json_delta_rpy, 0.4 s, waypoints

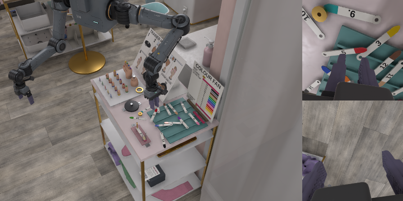R 526 -261 697, 0 0 -100, 0 -100 0, 94. L 270 581 851, 7 16 -98, -95 30 -2, 24. Base. Camera 1297 1164 2097, -60 -36 -71, -51 86 0

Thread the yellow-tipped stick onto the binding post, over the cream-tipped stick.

{"right": {"position": {"x": 0.1, "y": -0.1, "z": 0.5}}, "left": {"position": {"x": -34.0, "y": -1.4, "z": -10.0}, "rotation": {"roll": 2.6, "pitch": 5.5, "yaw": -31.6}}}
